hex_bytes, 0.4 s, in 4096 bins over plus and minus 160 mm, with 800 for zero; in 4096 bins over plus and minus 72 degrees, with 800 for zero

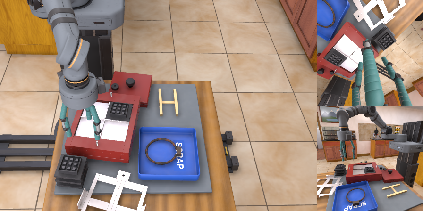R -182 871 710, 0 100 0, -11 0 -99, 83. Base. Camera 1895, 3 73 68, 100 -5 0

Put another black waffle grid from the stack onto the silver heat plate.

67DB5D956800800800590800800800
